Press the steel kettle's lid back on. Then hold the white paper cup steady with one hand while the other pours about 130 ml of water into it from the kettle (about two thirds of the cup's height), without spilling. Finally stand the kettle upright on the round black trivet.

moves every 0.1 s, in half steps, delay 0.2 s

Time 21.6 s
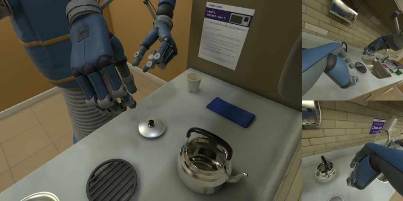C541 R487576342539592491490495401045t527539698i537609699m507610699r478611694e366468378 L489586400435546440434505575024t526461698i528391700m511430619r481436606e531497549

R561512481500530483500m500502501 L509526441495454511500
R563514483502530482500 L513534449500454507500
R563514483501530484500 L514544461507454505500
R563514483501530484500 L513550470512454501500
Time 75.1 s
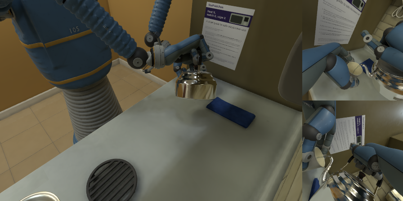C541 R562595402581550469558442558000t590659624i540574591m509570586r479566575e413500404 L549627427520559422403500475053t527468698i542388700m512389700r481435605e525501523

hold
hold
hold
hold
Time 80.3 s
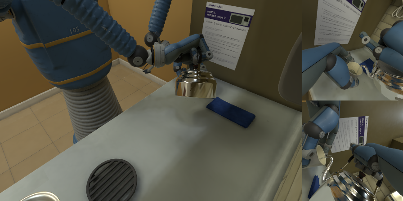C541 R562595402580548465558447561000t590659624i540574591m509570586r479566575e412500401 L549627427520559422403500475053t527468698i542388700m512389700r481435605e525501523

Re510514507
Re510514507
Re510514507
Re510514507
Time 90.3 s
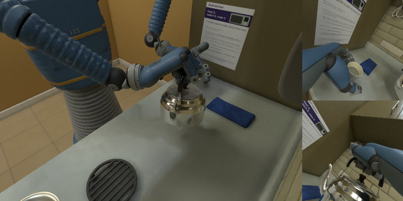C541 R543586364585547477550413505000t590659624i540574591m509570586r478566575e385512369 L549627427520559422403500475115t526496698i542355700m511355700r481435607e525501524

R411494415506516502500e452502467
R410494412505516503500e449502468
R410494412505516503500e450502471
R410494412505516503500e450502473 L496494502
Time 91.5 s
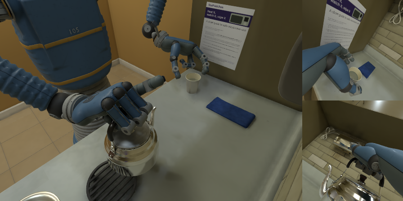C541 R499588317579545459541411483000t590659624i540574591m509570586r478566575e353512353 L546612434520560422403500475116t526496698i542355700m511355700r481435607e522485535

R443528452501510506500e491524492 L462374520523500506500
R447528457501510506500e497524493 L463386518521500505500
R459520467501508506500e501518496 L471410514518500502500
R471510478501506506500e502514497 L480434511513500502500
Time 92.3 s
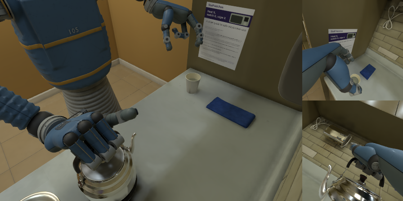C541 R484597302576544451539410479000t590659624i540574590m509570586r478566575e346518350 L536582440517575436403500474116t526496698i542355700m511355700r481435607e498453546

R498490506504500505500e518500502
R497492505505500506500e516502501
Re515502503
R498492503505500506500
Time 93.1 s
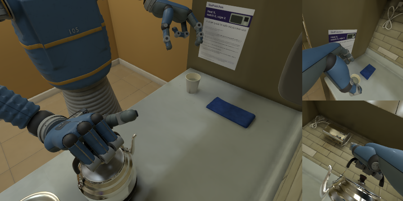C541 R484597302575546452539411476000t590659624i540574591m509570586r478566575e346517350 L536582440517574435403500475116t526496698i542355700m511355700r481435607e498453546

R499492504502500504500 L501496506
R501490506
L503498507
L501498506
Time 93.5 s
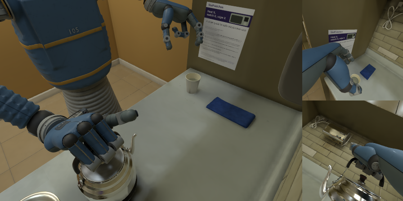C541 R484597302575546452539411476000t590659624i540574591m509570586r478566575e346517350 L536582440517574435403500475116t526496698i542355700m511355700r481435607e498453546

hold
hold
hold
R498504503
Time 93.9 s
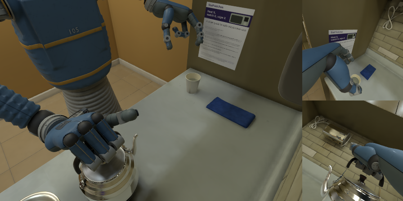C541 R484597302575545452539411476000t590659624i540574591m509570586r478566575e346517350 L537582440517574435403500475116t526496698i542355700m511355700r481435607e498453547

R496516502
R494526501
R496524499
R497518501
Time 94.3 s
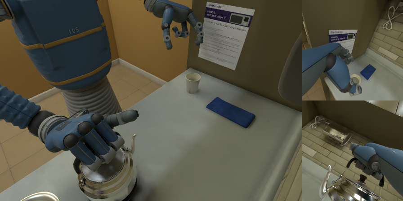C541 R484599302575546452539411476000t590659624i540574591m509570586r478566575e347519350 L537582440517574435403500475116t526496698i542355700m511355700r481435607e498453547

R498514503
R498508503
R498506503
hold
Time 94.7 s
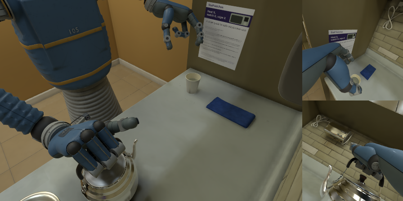C541 R484604301575545452539411476000t590659624i540574591m509570586r478566575e348522350 L537582440517574435403500475116t526496698i542355700m511355700r481435607e498453547

hold
hold
hold
hold
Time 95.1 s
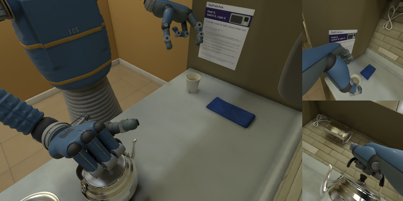C541 R483604301575546452540411476000t590659624i540574591m509571586r478566575e348522350 L537582440517574435403500475116t526496698i542355700m511355700r481435607e499453547

R498492503502500504500
hold
hold
hold
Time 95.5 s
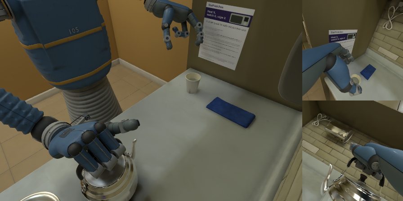C541 R483605302574548453541412475000t590659624i540574591m509571586r478566575e348521350 L537582440517574435403500475116t526496698i542355700m511355700r481435607e499453547

R498492503501500506500
hold
hold
hold
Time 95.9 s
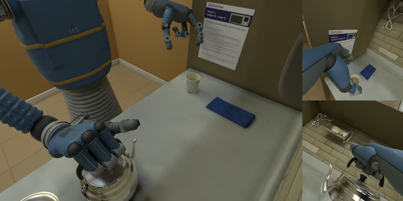C541 R483605302573549453542413475000t590659624i540574591m509570586r478566575e348520350 L537582440517574435403500475116t526496698i542355700m511355700r481435607e498453547

R498492503501500506500
hold
hold
R498492503502500504500
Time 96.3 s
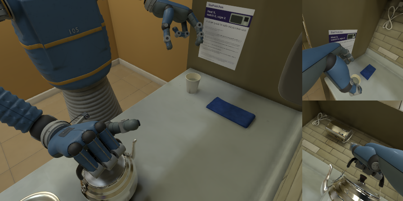C541 R483605302573549453542413475000t590659624i540574591m509570586r478566575e348520350 L537582440517574435403500475116t526496698i542355700m511355700r481435607e498453547

hold
R499496504498500499500i500499501m500499502r500499503
Rt503499501i499501530m500499534r501496534
R499496504t511496502i500529565m500525573r501517571
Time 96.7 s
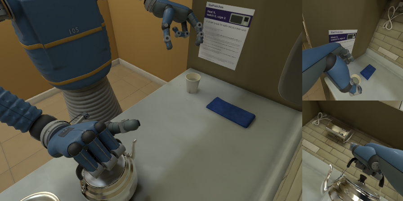C541 R483605302573549453542413475000t590659624i540574591m509570586r478566575e348520350 L537582440517574435403500475116t526496698i542355700m511355700r481435607e498453547

Rt512495502i501550568m500558581r498557584
Rt511495502i502556543m500557552r498558556
Rt507497501i501529514m500535519r498535519
R498498503502500501500i501514503m500518505r499516505
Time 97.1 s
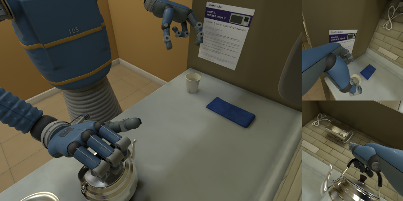C541 R483604302574548452541412476000t601655626i540608661m509606668r479597659e348521350 L537582440517574435403500475116t526496698i542355700m511355700r481435607e499453547

Ri500504501m500511502r499510503
hold
hold
hold
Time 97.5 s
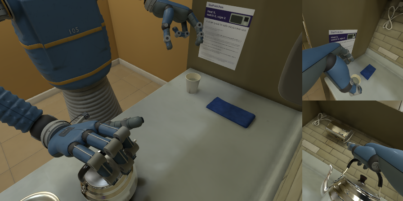C541 R483604302573549453542413475000t606652627i541629668m509634677r476625669e348520350 L537582440517574435403500475116t526496698i542355700m511355700r481435607e499453547

hold
R496498502498500496500
R496500502497500493500
R496502502497500493500
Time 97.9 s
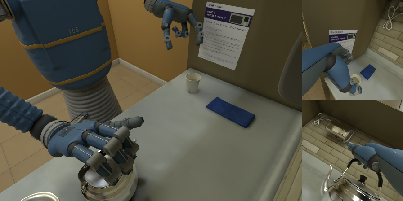C541 R483604302573549453542413475000t606652627i541630668m509635677r476626669e348520350 L537582440517574435403500475116t526496698i542355700m511355700r481435607e499453547

hold
R499496502
hold
hold
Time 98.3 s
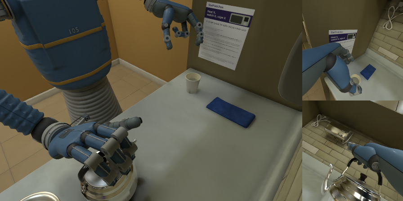C541 R483605302575546452539411476000t606652627i541630668m509635677r476626669e348523350 L537582440517574435403500475116t526496698i542355700m511355700r481435607e499453547

R501480503
R502464501
R502438501
R497422501
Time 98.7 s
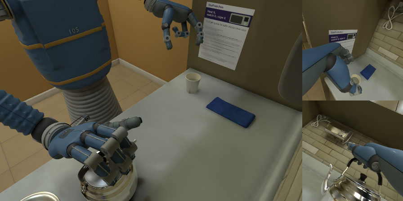C541 R483604302575546452539411476000t606652627i541630668m509635677r476626669e348521350 L537582440517574435403500475116t526496698i542355700m511355700r481435607e498453547

R484410506502500504500
R469406510504500508500
R445406516507500512500e423414510
R425410521510500517500
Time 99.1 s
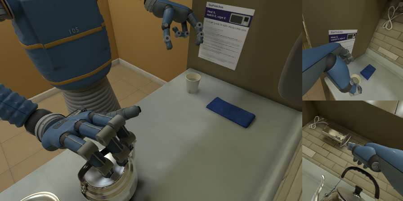C541 R482591302574547452540412475000t606652627i541630668m509635677r476626669e342510351 L537582440517574435403500475116t526496698i542355700m511355700r481435607e499453547

R411414524512498518500
R407418526514498519500
R414426523514498519500
R425434521512500518500
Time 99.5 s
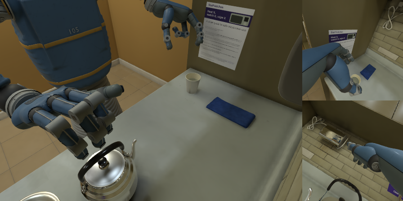C541 R469577305569556455548417471000t606652627i541630668m509635677r476626669e322493355 L537582440517574435403500475116t526496698i542355700m511355700r481435607e499453547

R443450516509500516500
R459464513505500511500
R477480509503500507500
hold
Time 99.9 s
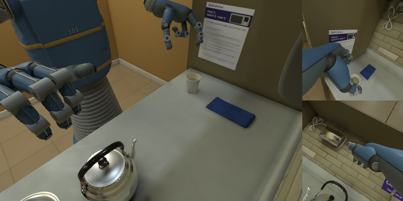C541 R456567309564565459556424466000t606652627i541630668m509635677r476626669e309481362 L536582440517574435403500475116t526496698i542355700m511355700r481435607e499453547

R498494503
hold
hold
hold
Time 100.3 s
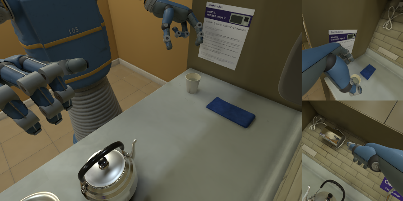C541 R454566309562567460557426465000t606652627i541630668m509635677r476626669e307480363 L537582440517574435403500475116t526496698i542355700m511355700r481435607e499453546

hold
hold
R502494504
hold
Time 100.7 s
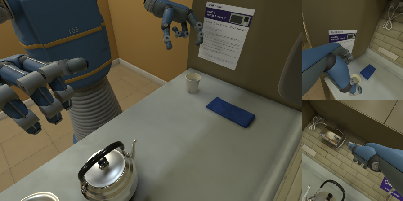C541 R454566309562567460557426465000t606652627i541630668m509635677r476626669e307480363 L536582440517574435403500475116t526496698i542355700m511355700r481435607e499453546

hold
hold
hold
hold
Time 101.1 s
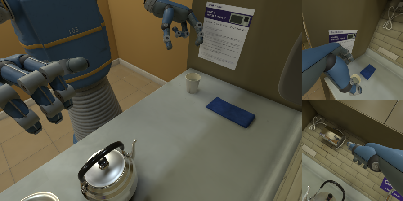C541 R455566309562567460557426465000t606652627i541630668m509635677r476626669e307479363 L537582440517574435403500475116t526496698i542355700m511355700r481435607e499453546

hold
hold
hold
hold
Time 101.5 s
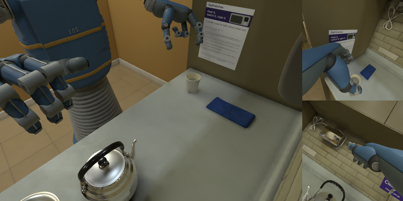C541 R455566309562567460557426465000t606652627i541630668m509635677r476626669e307479363 L537582440517574435403500475116t526496698i542355700m511355700r481435607e499453546

hold
hold
hold
hold
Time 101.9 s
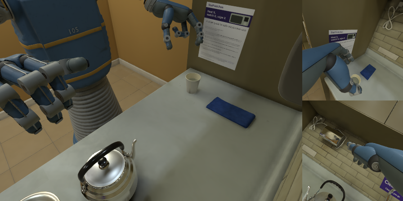C541 R455566309562567460557426465000t606652627i541630668m509635677r476626669e307479363 L537582440517574435403500474116t526496698i542355700m511355700r481435607e499453546

hold
hold
hold
hold
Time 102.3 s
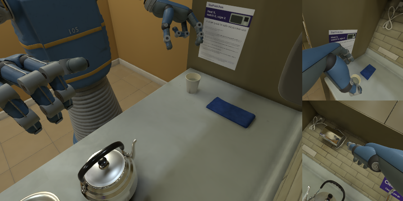C541 R455566309562567460557426465000t606652627i541630668m509635677r476626669e307479363 L537582440517574435403500475116t526496698i542355700m511355700r481435607e499453546

done
